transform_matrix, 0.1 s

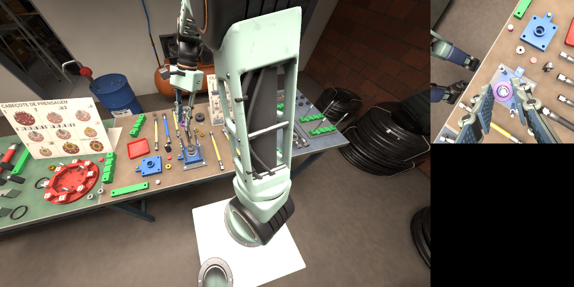R 415 132 295, -27 27 -93, 71 70 0, 28. Base. Camera -10 116 702, 56 -15 -82, -26 -97 0
matrix: -0.652 0.710 -0.266 0.415 0.657 0.704 0.268 0.132 0.378 0.000 -0.926 0.295; gripper: 0.028
base: 0.000 0.000 0.000

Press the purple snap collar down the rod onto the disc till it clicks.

matrix: -0.652 0.710 -0.266 0.414 0.657 0.704 0.268 0.130 0.378 0.000 -0.926 0.281; gripper: 0.018
